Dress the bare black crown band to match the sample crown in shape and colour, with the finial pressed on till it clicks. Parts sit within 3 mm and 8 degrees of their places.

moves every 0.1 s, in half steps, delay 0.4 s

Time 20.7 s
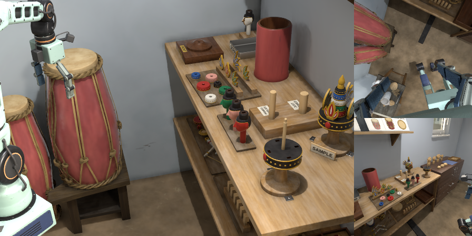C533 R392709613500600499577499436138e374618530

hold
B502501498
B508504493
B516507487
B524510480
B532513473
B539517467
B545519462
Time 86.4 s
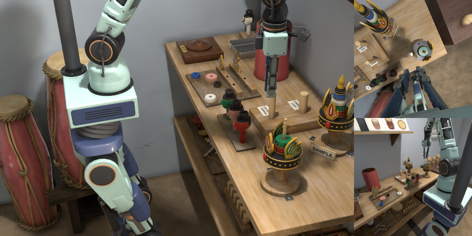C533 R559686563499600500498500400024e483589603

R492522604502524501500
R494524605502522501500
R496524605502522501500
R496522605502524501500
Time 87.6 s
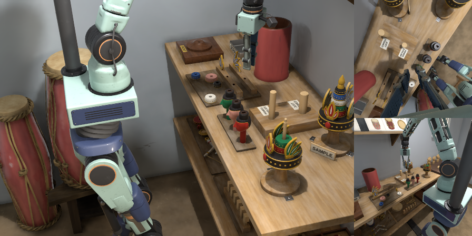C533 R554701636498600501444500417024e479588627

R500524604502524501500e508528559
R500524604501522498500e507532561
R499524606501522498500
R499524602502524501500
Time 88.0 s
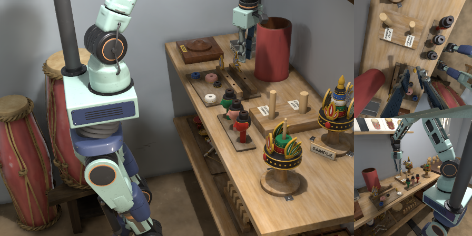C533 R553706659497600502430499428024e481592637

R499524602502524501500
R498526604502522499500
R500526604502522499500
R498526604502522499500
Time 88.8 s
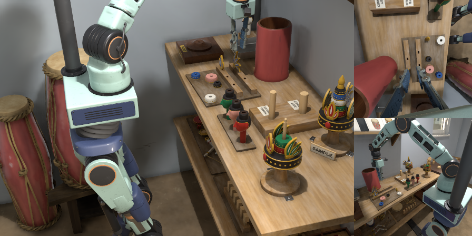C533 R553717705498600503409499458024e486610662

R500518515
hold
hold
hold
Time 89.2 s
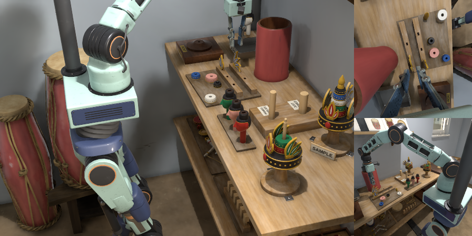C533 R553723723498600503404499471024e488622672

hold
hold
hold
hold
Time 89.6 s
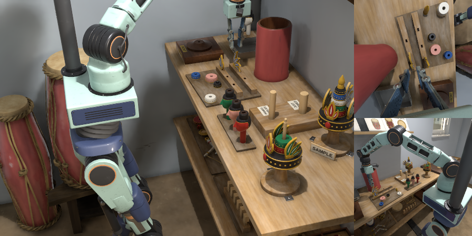C533 R553726725499600504404500473024e488624673

R500516500
R500534500
R500542500
R500542500
R500540500
R500540500
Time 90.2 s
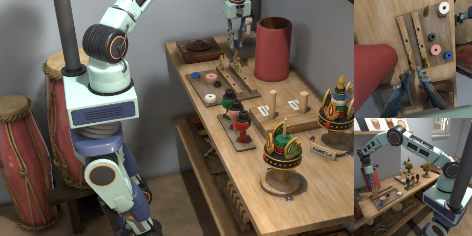C533 R553727725499600504404500473024e488624673

R500536500
R500530500
R500516500
hold
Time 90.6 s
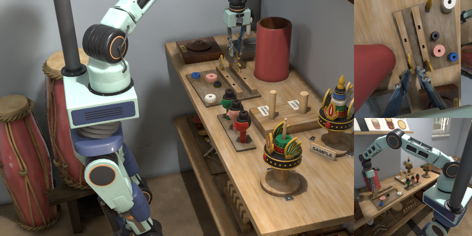C533 R553736725499600504404500473024e490629675

hold
R500500500500500500476
hold
hold
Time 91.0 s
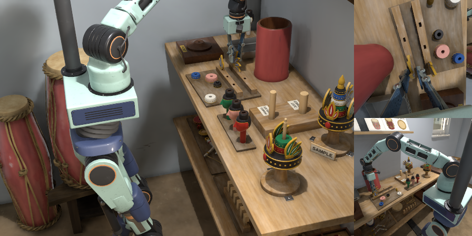C533 R553742725499600504404500473024e491632676

hold
hold
hold
hold
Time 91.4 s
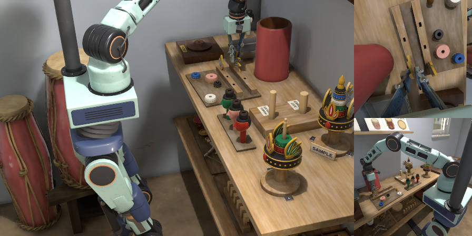C533 R553742725499600504404500473016e491632676

hold
R500482500
R499462498
R497448482500496500500
R498444464500492500500
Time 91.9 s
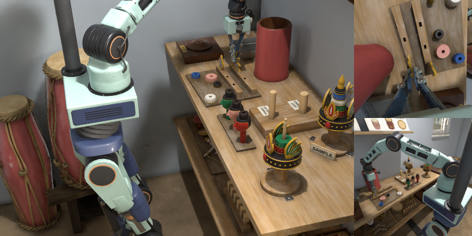C533 R553742725499600504404500473007e491632676

R498438443500486500500
R496436424498482501500
R495440413498480501500
R496444409498478501500
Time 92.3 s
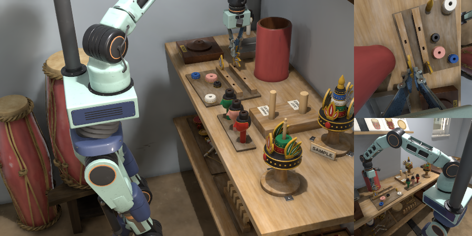C533 R553734722499600504404500471007e489627674

R496446407498478501500
R497446405498478501500
R500452404498478501500
R503456401498476501500
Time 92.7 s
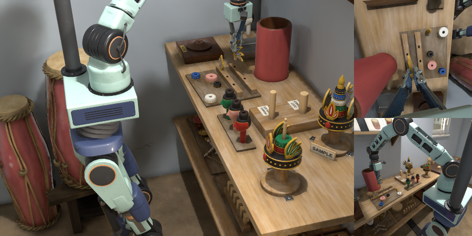C533 R552720706499600504409501458007e486611664

R507464400498476501500
R512470397498476499500
R516476398498476499500
R518478397498474499500
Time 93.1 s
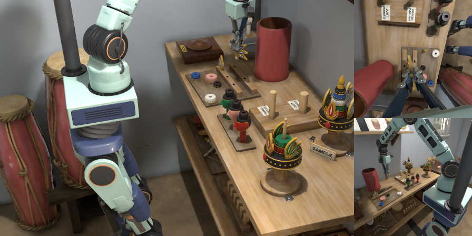C533 R551709685498600504418500443007e482599651

R520482398498474499500
R520484398498474499500
R523484396498474499500
R523488394498474499500
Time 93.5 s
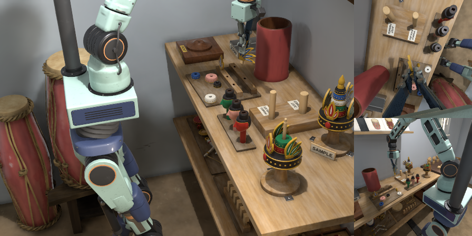C533 R553703665498600503429501430007e480592639

R523488396498474499500
R523488396498474499500
R525490397498474499500
R527492395498474499500
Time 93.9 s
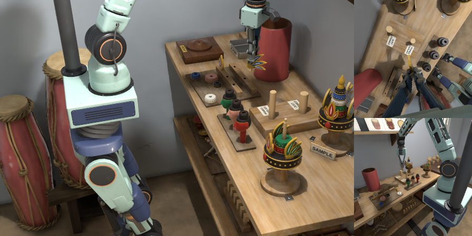C533 R559699639498600502446501416007e481590629

R527492395498474499500
R525492397499474498500
R525492397499476498500
R527494397498476499500
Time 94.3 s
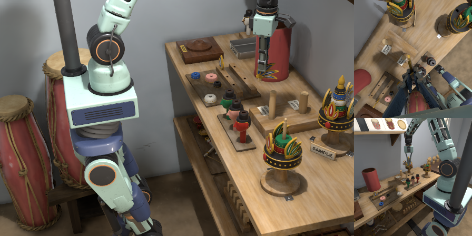C533 R563697619498600501462500408007e484590621

R529494396498474499500
R527494397499474498500
R524496399499474498500
R526502399498474499500
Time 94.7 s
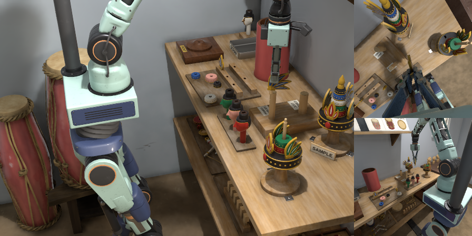C533 R568695596498600501481501402007e489593612

R527516402498474499500
R526532407499476498500
R519554424499482498500
R514568448499488498500
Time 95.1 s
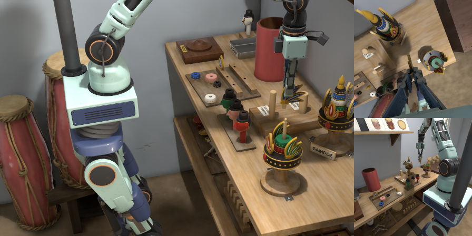C533 R575694570499600501503501400007e496598602

R507562475499494498500
R502544492
R500522500
hold
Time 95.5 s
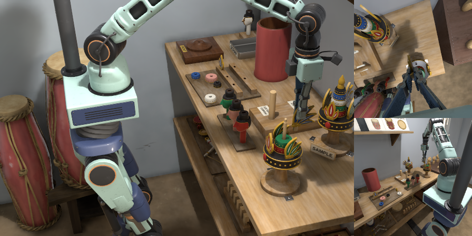C533 R580703552499600501519501402007e504608591

hold
hold
hold
hold
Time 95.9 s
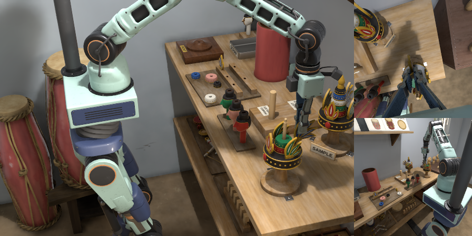C533 R580711550500600500521500402007e506612588

hold
R500502500
R499506502
R499510502
R502512501500498500500
R500512500
R498512499
R498510499
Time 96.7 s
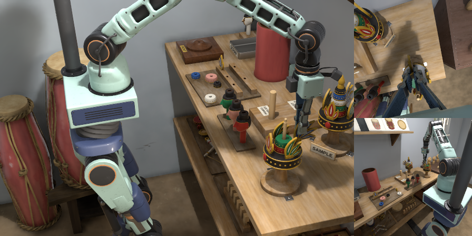C533 R580712550500600500521500402007e506612588

R498510499
R498512499
R498512499
R498510499
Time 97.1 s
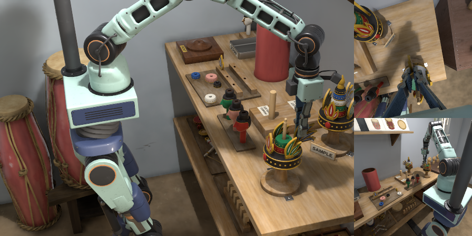C533 R580714550500600500522500402007e507613588

hold
hold
R500500500500500500500
hold
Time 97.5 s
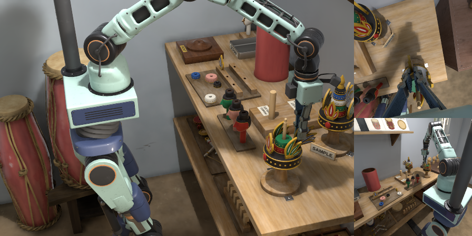C533 R580716550500600500522500402007e507614588

hold
hold
R500500500500500500515
R500500500500500500509
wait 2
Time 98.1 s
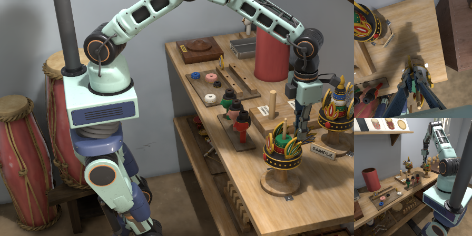C533 R580717550500600500522500402007e507614588

R500492500499500502500
R500470500
R498444499
R495416503
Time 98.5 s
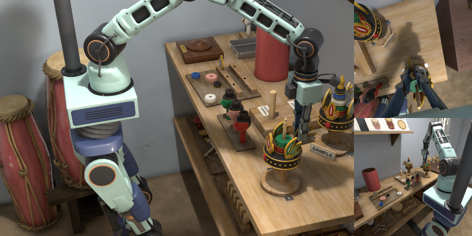C533 R580717550500600500522500402016e507614588

R489400507
R480396517
R467406528500500500540
R449420543
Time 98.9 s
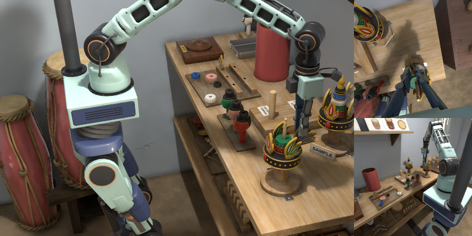C533 R580710550500600500522500402016e506612588

R437442556
R430472567
R430496575
R439510586
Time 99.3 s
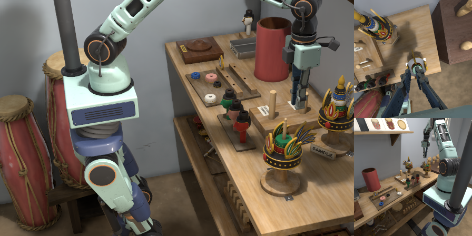C533 R576688553500600500522500402017e497602592

R449516595
R456520598
R458520598
R459522601
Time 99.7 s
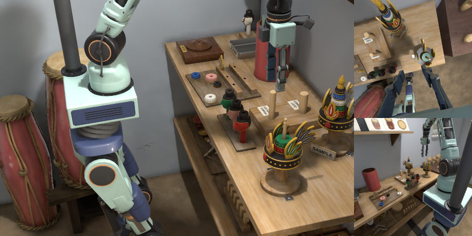C533 R563680565501600499522499402056e481589601

R462522599
R464522600
R464520600
R463522602
